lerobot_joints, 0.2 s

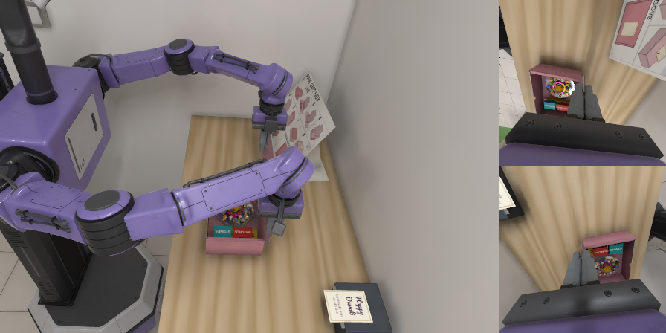R joints 111 30 74 57 -28 -115 -27, 628 -227 182, -2 10 -99, -100 -3 2, 6. L joints 106 13 83 52 -32 -115 -10, 619 70 181, -2 -11 -99, 100 3 -2, 6. Torso joints 629. Base. Camera 512 -731 840, 6 73 -68, 100 0 10
{"right_j1.pos": 110.6, "right_j2.pos": 29.9, "right_j3.pos": 74.1, "right_j4.pos": 57.2, "right_j5.pos": -28.2, "right_j6.pos": -115.2, "right_j7.pos": -27.4, "right_grip.pos": 6, "left_j1.pos": 105.9, "left_j2.pos": 12.8, "left_j3.pos": 83.4, "left_j4.pos": 52.4, "left_j5.pos": -32.5, "left_j6.pos": -114.9, "left_j7.pos": -10.0, "left_grip.pos": 6, "t1.pos": 629.2, "forward.pos": 0.0, "left.pos": 0.0, "turn_left.pos": 0.0}

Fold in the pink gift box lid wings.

{"right_j1.pos": 110.9, "right_j2.pos": 30.3, "right_j3.pos": 73.7, "right_j4.pos": 58.0, "right_j5.pos": -28.3, "right_j6.pos": -114.7, "right_j7.pos": -26.0, "right_grip.pos": 0, "left_j1.pos": 106.1, "left_j2.pos": 13.0, "left_j3.pos": 83.1, "left_j4.pos": 52.9, "left_j5.pos": -32.5, "left_j6.pos": -114.4, "left_j7.pos": -8.7, "left_grip.pos": 0, "t1.pos": 629.2, "forward.pos": -0.1, "left.pos": 0.0, "turn_left.pos": 0.0}
